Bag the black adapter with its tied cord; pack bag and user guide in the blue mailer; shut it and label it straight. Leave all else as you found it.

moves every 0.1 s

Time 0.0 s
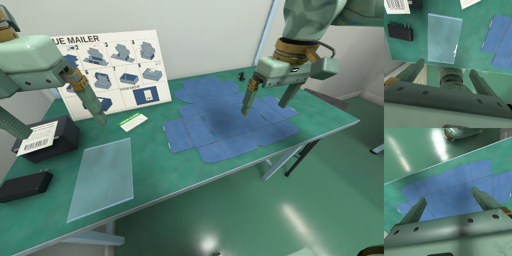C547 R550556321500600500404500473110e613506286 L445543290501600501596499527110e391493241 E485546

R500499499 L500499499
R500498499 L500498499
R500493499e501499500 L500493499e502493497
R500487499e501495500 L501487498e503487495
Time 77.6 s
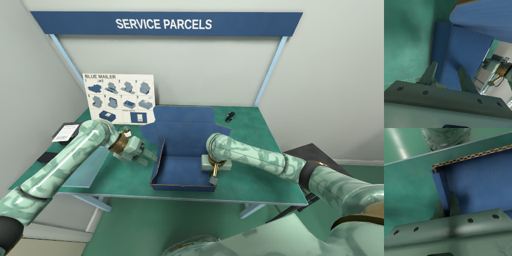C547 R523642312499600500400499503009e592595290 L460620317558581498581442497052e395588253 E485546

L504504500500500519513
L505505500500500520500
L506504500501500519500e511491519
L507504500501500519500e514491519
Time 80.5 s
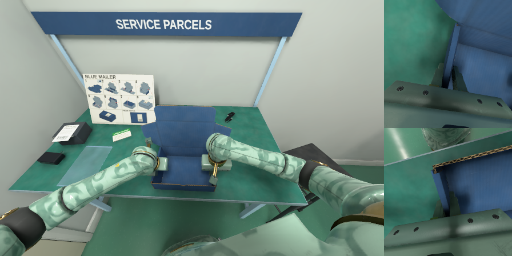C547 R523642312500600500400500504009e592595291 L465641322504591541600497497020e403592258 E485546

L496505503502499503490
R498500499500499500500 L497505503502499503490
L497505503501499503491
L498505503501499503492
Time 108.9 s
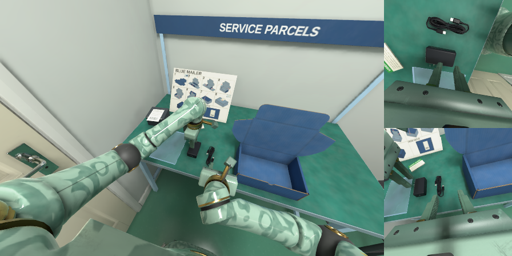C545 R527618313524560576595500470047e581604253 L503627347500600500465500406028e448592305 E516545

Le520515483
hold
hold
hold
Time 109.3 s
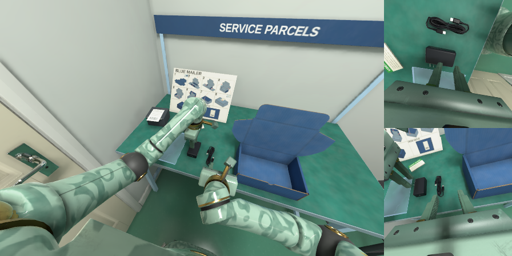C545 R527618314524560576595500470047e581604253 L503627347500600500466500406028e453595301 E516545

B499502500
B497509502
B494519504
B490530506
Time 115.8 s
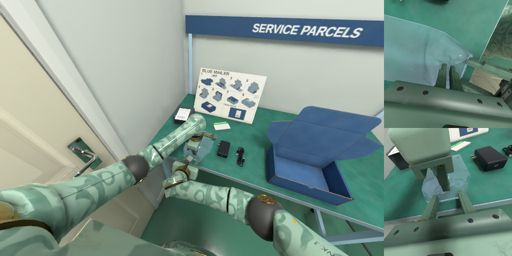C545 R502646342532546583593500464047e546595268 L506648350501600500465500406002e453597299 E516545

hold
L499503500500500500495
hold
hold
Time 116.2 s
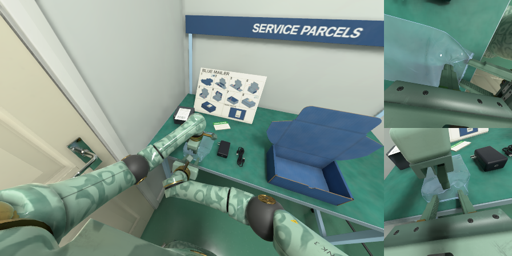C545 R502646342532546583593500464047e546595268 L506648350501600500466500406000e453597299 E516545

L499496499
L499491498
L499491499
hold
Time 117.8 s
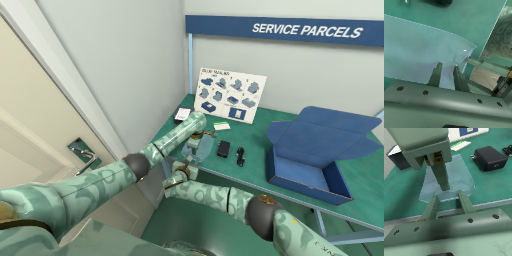C545 R502646342531546583593500464047e546595268 L506646350500600499466499406028e454596300 E516545

L500504501
L500507500
L500509500
L500509500
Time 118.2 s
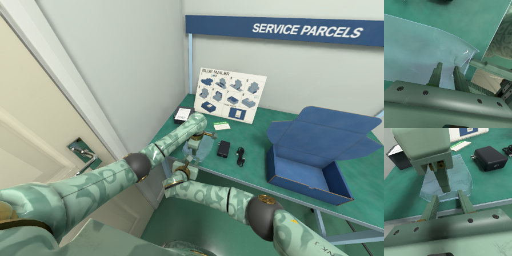C545 R502646342531546583593500464047e546595268 L506648351500600499466499406028e455596300 E516545

hold
L499505499
L499505500499500500500
hold
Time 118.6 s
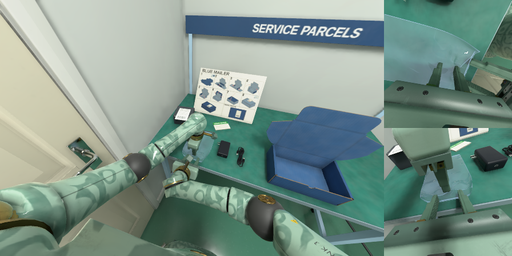C545 R502646342532546583593500464047e546595268 L506648351500600499466499406027e455596300 E516545

hold
L499505499500500499500
L499505499500500497500
hold
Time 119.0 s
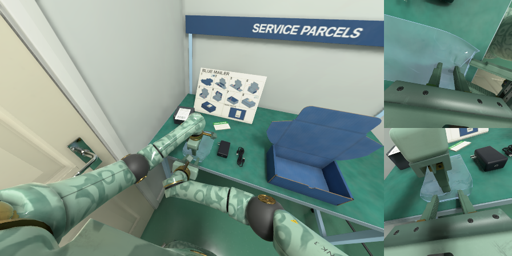C545 R502646342531546583593500464047e546595268 L506648351503600500466501406028e453596300 E516545

hold
hold
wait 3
L499506499500500501500
hold
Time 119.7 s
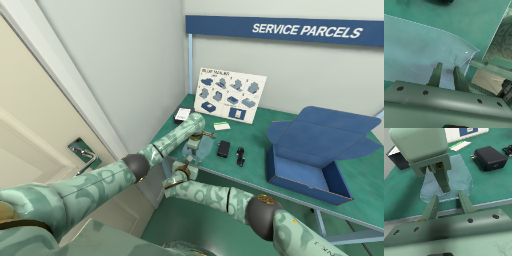C545 R502646342531546583593500464047e546595268 L506648351503600499465500406028e454596300 E516545

L499506499499499501500
hold
hold
L500506501500500500491
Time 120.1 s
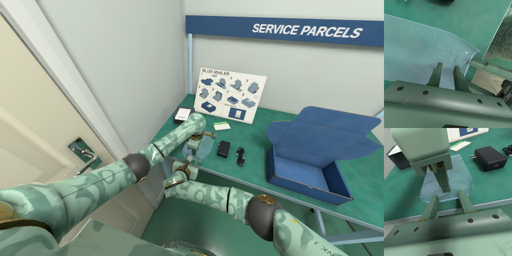C545 R502646342531546583593500464047e546595268 L506648351502600499466500406028e454596300 E516545

L500506502500500501490
L500506503500500501490
L500506502500500500495
hold
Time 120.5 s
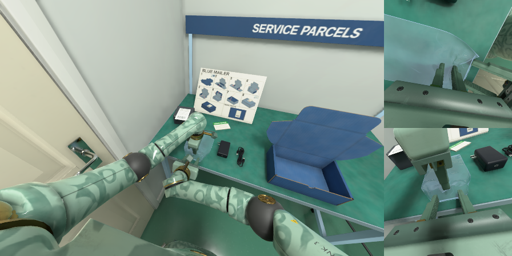C545 R502646342531546583593500464047e546595268 L507648352502600500466500406018e455595301 E516545

hold
L499506500
hold
hold
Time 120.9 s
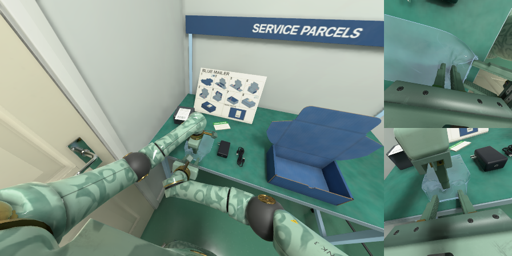C545 R502646342531546583593500464047e546595268 L507648352502600500466500406013e455595301 E516545

hold
hold
L500506502500500500493
L501505503500500500493
L500505503499500500495
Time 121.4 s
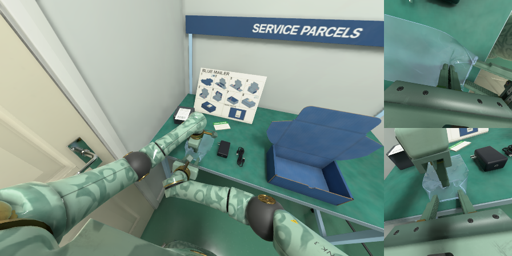C545 R502646342532546583593500464047e546595268 L507648353502600500466500406002e455595301 E516545

L500505502
hold
hold
hold
L499499498499500501500
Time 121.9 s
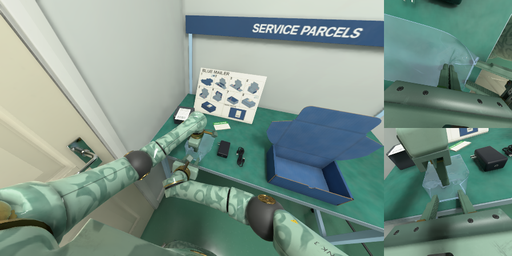C545 R502646342532546583593500464047e546595268 L507648353502600499466500406001e456594302 E516545

L498494497497500502500
L498489494495500503500
L496487492494500503500
L496487490494500503500
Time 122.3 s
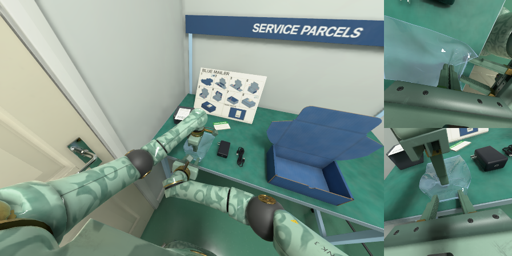C545 R502646342531546583593500464047e546595268 L506644350498600492466492406001e457593302 E516545

L496489490494500504500
L498493493496500503500
L499498498498500501500
L500500500
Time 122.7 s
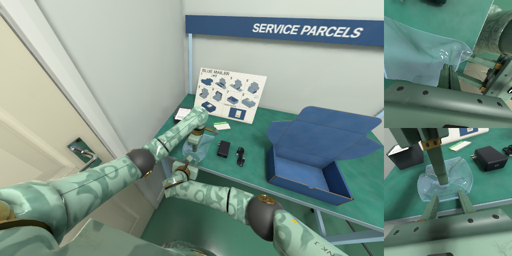C545 R502646342531546583593500464047e546595268 L505642348495599487466486407001e458592302 E516545

L500500500
hold
hold
hold
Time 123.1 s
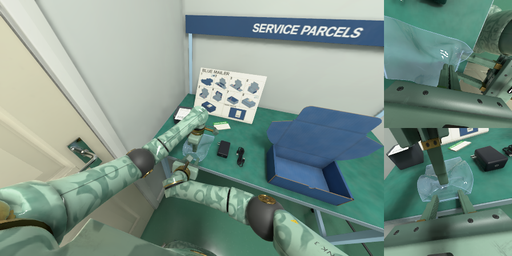C545 R502646342531546583593500464047e546595268 L505642348495599487466486407001e458592302 E516545

hold
R496493488
R495485475499500501514
R510482468499500501500e528512492
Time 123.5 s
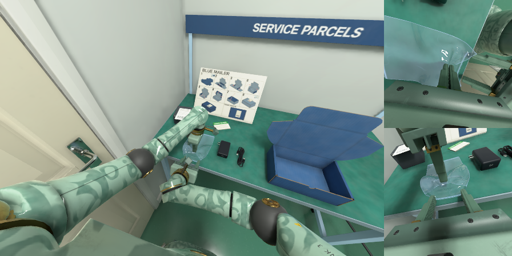C545 R501642335531547583594501465061e548597266 L505642348495599487466486407001e458592302 E516545

R530484467498501500513
R544487470498501500500
R549489478498500501500
R550490498498500501500
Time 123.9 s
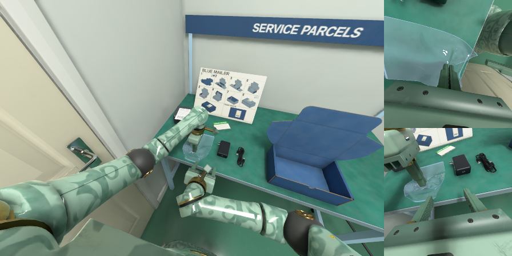C545 R518636324530550581594501465074e569602260 L505642348495599487466486407001e458592302 E516545

R548491519498501500500
R546493531497501500500e536476514
R542493533498501500503e531474514
R526495521499500500500
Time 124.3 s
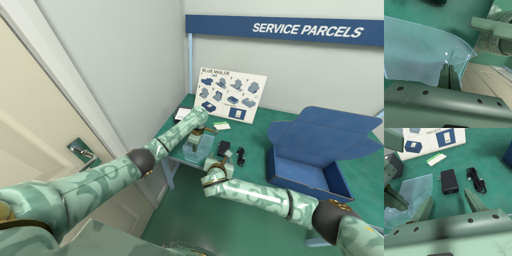C545 R535634335530552580593500464077e584593264 L505642348495599487466486407001e458592302 E516545

R509497507
hold
hold
hold
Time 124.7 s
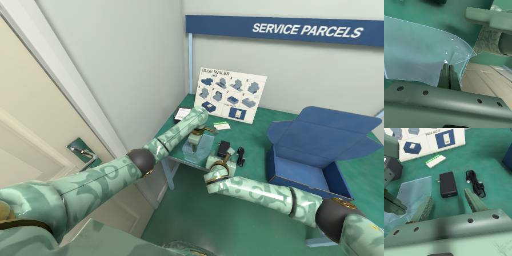C545 R537633337530553579594500465077e586592265 L505642348495599487466486407001e458592302 E516545

hold
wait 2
R501502501
R503510507
R506518514500501500497
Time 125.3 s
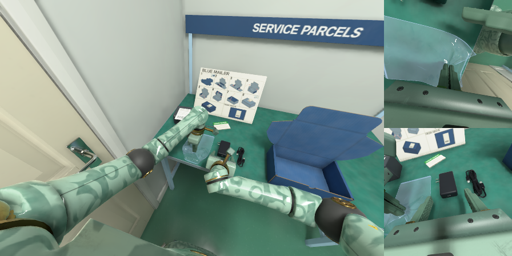C545 R538635339530553580593500464077e586592266 L505642348495599487466486407001e458592302 E516545

R507522517
R507521517499500500494
R507517516
R506512514
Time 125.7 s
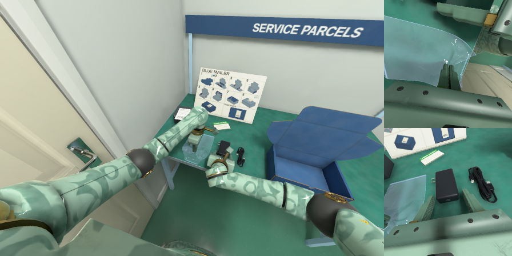C545 R541644346531553579593500464068e583591268 L505642348495599487466486407001e458592302 E516545

R504506508
hold
hold
R499500500500500500493
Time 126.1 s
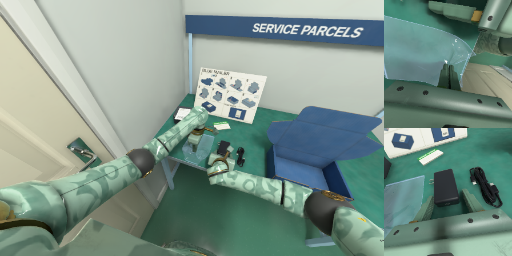C545 R542645348531553579593500464068e582590269 L505642348495599487466486407001e458592302 E516545

R499500500
hold
R500499499500500501493
hold
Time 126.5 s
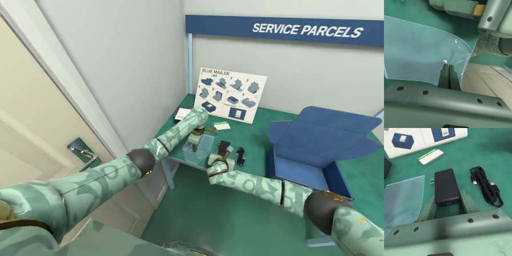C545 R542645348530554579593500464054e582590269 L505642348495599487466486407001e458592302 E516545

R501499500500500500493
hold
hold
hold
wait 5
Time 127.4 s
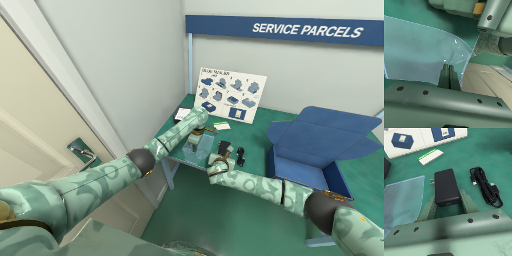C545 R542645348531554579593500464054e582590269 L505642348495599487466486407001e458592302 E516545

R497487495501500500500
R494475489
R489473479501500499500
R484478470e502508492
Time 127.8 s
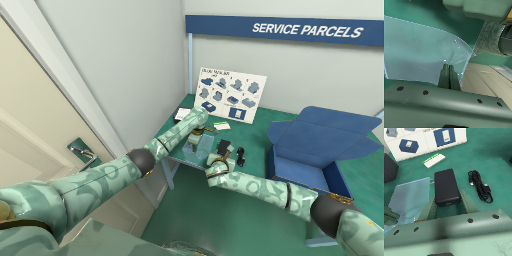C545 R539638344530553579593500464054e584590267 L505642348495599487466486407001e458592302 E516545

R479485464e496513489
R476490461e491518486
R474492459501500500500
R474493459
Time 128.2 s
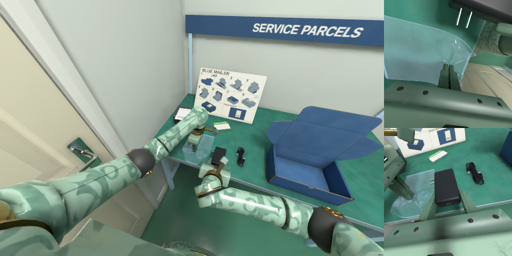C545 R529633326530553579593500464054e582597261 L505642348495599487466486407001e458592302 E516545

R471493462500498500500
R468493468500496500500
R462495485499492500500
R458499502497488500500e481492517
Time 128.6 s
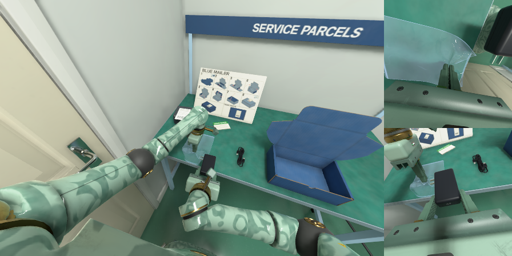C545 R514631316523554581596500472054e573604257 L505642348495599487466486407001e458592302 E516545

R458502513496486500500e484483526
R462506515496486501500
R474514512496490501500
R486520508497494501500
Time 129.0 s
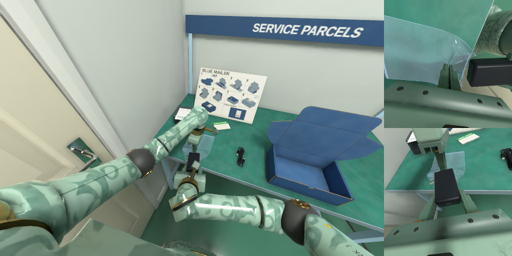C545 R501635321510559580599499488054e567598266 L505642348495599487466486407001e458592302 E516545

R495515504
hold
R500500500
hold
R500500500499500500500
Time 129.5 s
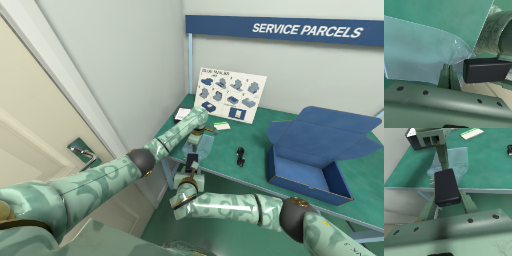C545 R500638322508559580599500490054e566597267 L505642348495599487466486407001e458592302 E516545

R501504502498500500500
R503509505497500501500
R502512504497500501500
R501512502
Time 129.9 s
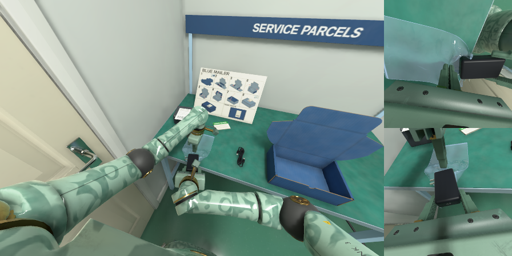C545 R501641324508562578599500490054e567596267 L505642348495599487466486407001e458592302 E516545

R500507500
hold
hold
R500500499
hold
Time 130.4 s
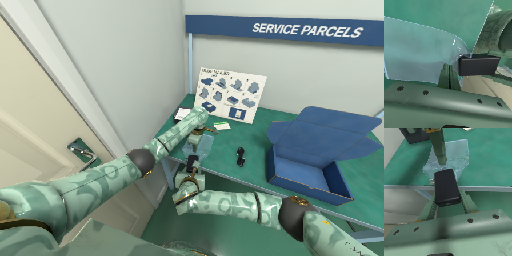C545 R501643324508563577599500490054e566596267 L505642348495599487466486407001e458592302 E516545

hold
hold
R499501500500500499500
R499502500
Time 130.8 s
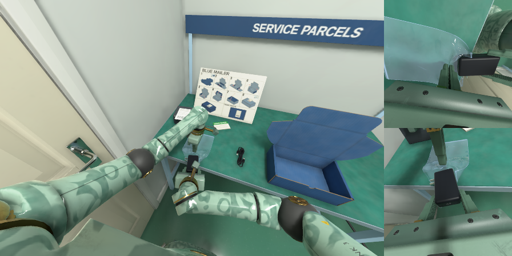C545 R500644324508562578599500490054e566597267 L505642348495599487466486407001e458592302 E516545

hold
hold
hold
L500496499
L500491499
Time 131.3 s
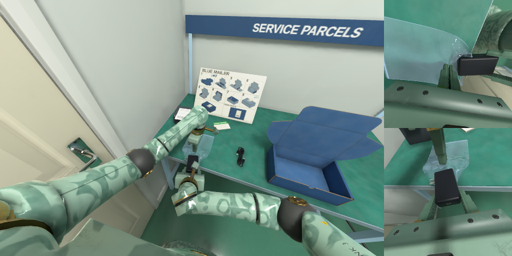C545 R500644324508562578599500490054e565597267 L505641348495599487466486407001e458592302 E516545

L500489500
L500489500
R500500499 L500490499
L500490499
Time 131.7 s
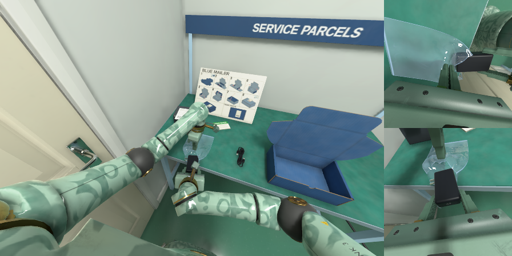C545 R500644324508562578599500490054e566597267 L505636348495599487466486407001e458592303 E516545

hold
L500497500
hold
hold
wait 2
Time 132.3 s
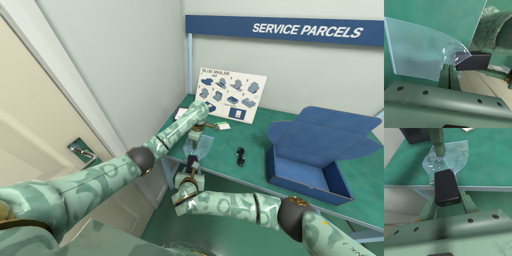C545 R500644324508562578599500490054e566597267 L505635348495599487466486407001e458591303 E516545

R505500502502500500500 L500500500498500498500
R509500504504500500500 L500499500497500497500
R510500508504502499500 L499499500497500497500
R507500510503504499500 L499499499498500497500
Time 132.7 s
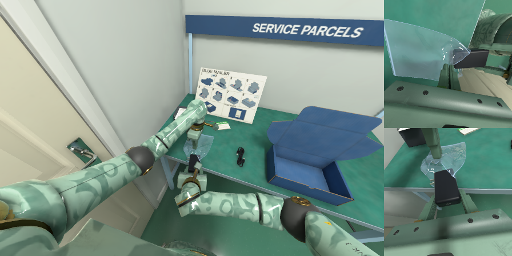C545 R503644326509559580599500489054e567596267 L505635348498599484466484407001e458591303 E516545

R504499512503506499500 L500499499497500496500
R502499512503507500500 L500499499497500496500
R501499512503507500500 L500499500497500496500
R499499512503507500500 L500499500497501497500
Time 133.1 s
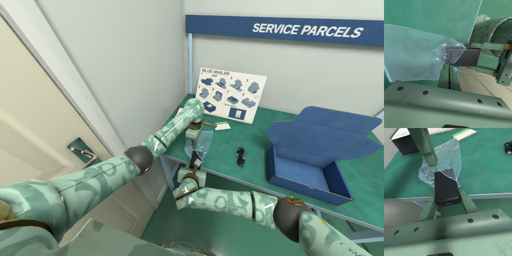C545 R505644331517556581598500479054e563597267 L505635348504598480465482408001e457591304 E516545

R497499512502507499500 L500499500497500497500
R496499511502508499500 L500499499498500496500
R496499511502508500500 L500499499498500496500
R497499510502507500500 L499499499497500497500
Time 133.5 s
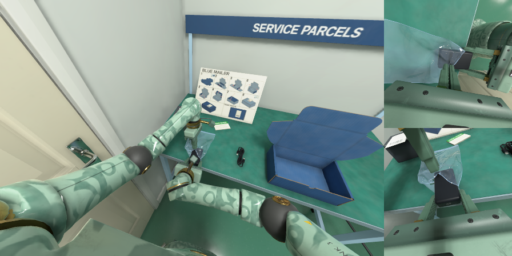C545 R503644336527554580595499468054e554597267 L505635348509597476463481409001e456591304 E516545

R498499506
L500499500
hold
hold
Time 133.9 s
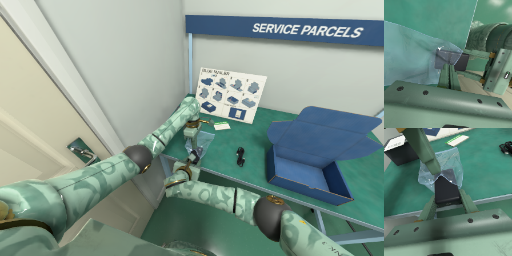C545 R503644338530553579594500465054e551596267 L505635348510596475463480409001e456590304 E516545

hold
R500499500
hold
hold
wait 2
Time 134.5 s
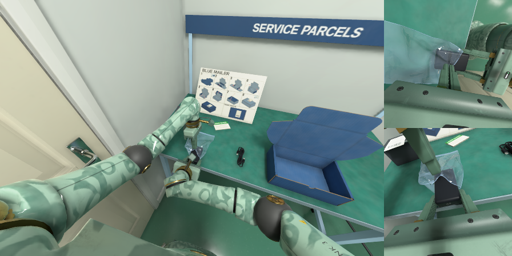C545 R503644338530553579594500465054e551596267 L505635348510596475463480409001e456591304 E516545

hold
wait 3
R501499493500498500500 L499500500501500501500
R501499486500495500500e514502499 L497501500502500502500
R501499483499494500500e518502499 L497502500502500502500
